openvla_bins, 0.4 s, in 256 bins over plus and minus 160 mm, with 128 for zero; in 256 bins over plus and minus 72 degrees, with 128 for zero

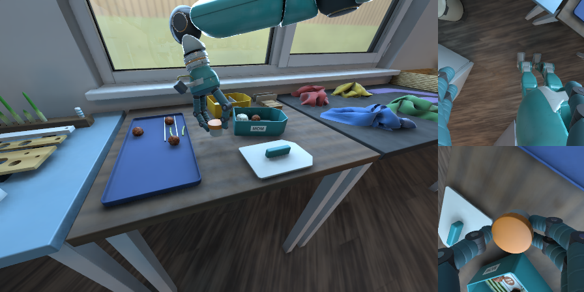R -7 -61 414, 29 89 35, -73 -3 68, 39, tips 0 -28 145, 12 28 146, -12 27 147. L -303 -55 -195, 0 81 58, 70 -42 58, 126, tips 0 75 145, 12 -74 147, -12 -74 147. Base. Head -46 36. Camera 266, 0 -81 -58

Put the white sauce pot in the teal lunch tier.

144 107 131 128 165 154 49 128 128 128 128 128 128 128 128 128 128 128 128 128 128 128 255 128 128 128 128 128 128 128 128 128 128 128 128 128 128
